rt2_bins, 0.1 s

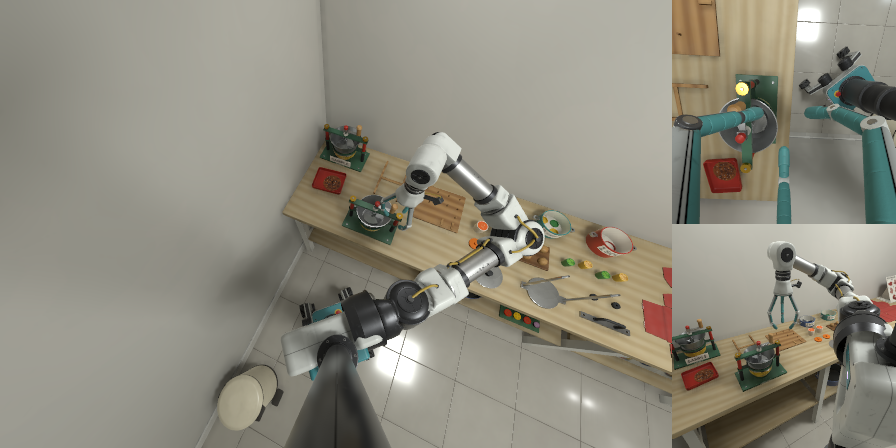R 308 -352 1148, 0 -1 -100, -35 94 0, 60, tips 0 -36 199, 32 18 199, -31 18 200. Camera 47 -30 1891, 38 -12 -92, -32 -95 0

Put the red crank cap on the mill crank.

1 128 128 128 128 128 128 168 128 128 128 128 128 128 128 128 128
